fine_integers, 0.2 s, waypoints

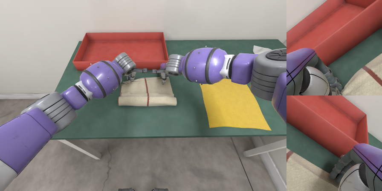R 625 -113 17, 0 0 -100, 100 1 0, 36, tips 15 21 125, 21 72 125, 4 72 125, -12 73 122. L 627 59 20, 0 0 -100, -100 0 0, 0, tips 15 -40 126, 22 -53 126, 3 -44 124, -12 -47 122. Base. Head 0 55. Camera 139 0 549, 57 0 -82, 0 -100 0
62493,-11261,1724,22133,22288,59,3559,1505,2129,12459,2113,7181,12520,387,7195,12547,-1240,7274,12153,62700,5871,2028,-22177,22199,-21,0,1490,-4024,12556,2157,-5264,12636,307,-4422,12399,-1236,-4734,12203,0,0,0,-16,9612

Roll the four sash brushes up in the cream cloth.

62493,-11262,1458,22134,22287,56,3614,1522,2130,12464,2110,7181,12518,391,7188,12550,-1290,7252,12161,62702,5879,2022,-22175,22199,-18,0,2074,-8274,10193,1842,-2676,11367,565,-3595,11875,-1236,-4739,12208,5,15,0,11,9612
